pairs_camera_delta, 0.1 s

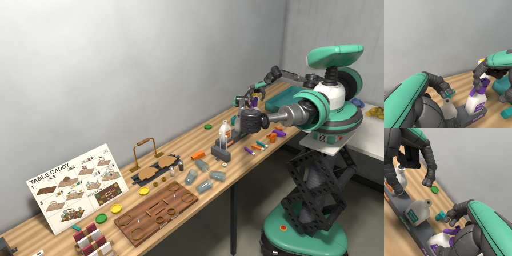R 437 -196 1816, 8 83 56, -89 -19 42, 46, tips 15 17 125, 24 77 125, 7 77 125, -10 41 66, -22 39 60. L 344 -153 1748, 57 35 74, 55 51 -66, 46, tips 15 -16 124, 24 -77 126, 7 -77 125, -10 -40 66, -22 -39 60. Base. Camera 1100, -7 -85 -52

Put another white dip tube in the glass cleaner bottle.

R: position x=+4 y=+23 z=-30 rotation rx=-0.3 ry=-7.9 rz=-5.2 grip=-1 thumb thumb_x=+0 thumb_y=+0 thumb_z=+0 index index_x=+0 index_y=+0 index_z=+0 middle middle_x=+0 middle_y=+0 middle_z=+0 ring ring_x=+0 ring_y=+0 ring_z=+0 little little_x=+0 little_y=+0 little_z=+0 | L: position x=-17 y=+5 z=-25 rotation rx=-2.5 ry=+5.8 rz=+8.7 grip=+1 thumb thumb_x=+0 thumb_y=+0 thumb_z=+0 index index_x=+0 index_y=+0 index_z=+0 ring ring_x=+0 ring_y=+0 ring_z=+0 little little_x=+0 little_y=+0 little_z=+0 | base forward=+0 left=+0 turn_left=+0.0
